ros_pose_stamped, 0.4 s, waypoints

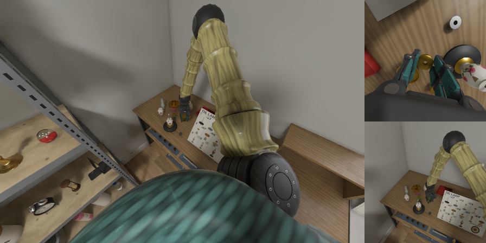R 653 -503 82, 0 1 -100, 49 87 1, 34. Base. Head -39 50. Camera 111 -50 878, 51 -40 -76, -62 -78 0
pose: {position: {x: 0.6527, y: -0.5030, z: 0.0819}, orientation: {x: -0.254, y: -0.967, z: -0.003, w: 0.002}}
gripper: {position: 0.0341}
base: {forward: 0.0000, left: 0.0000, turn_left: 0.000}
head: {pan: -0.673, tilt: 0.868}

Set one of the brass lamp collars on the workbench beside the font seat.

pose: {position: {x: 0.6505, y: -0.5067, z: 0.0267}, orientation: {x: -0.253, y: -0.968, z: -0.001, w: -0.001}}
gripper: {position: 0.0294}
head: {pan: -0.672, tilt: 0.867}
